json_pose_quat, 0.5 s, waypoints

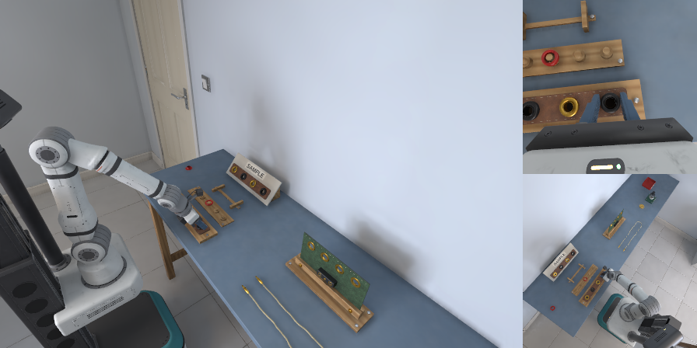R 441 -124 38, 48 -1 -88, -2 -100 0, 37. Base. Camera 80 -942 883, 53 64 -56, 78 -63 2
{"arm": {"position": [0.441, -0.124, 0.038], "rotation": [0.004, 0.969, -0.010, 0.248], "gripper": 0.037}, "base": [0.000, 0.000, 0.000]}

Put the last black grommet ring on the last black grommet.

{"arm": {"position": [0.440, -0.125, 0.035], "rotation": [0.004, 0.968, -0.009, 0.250], "gripper": 0.052}}
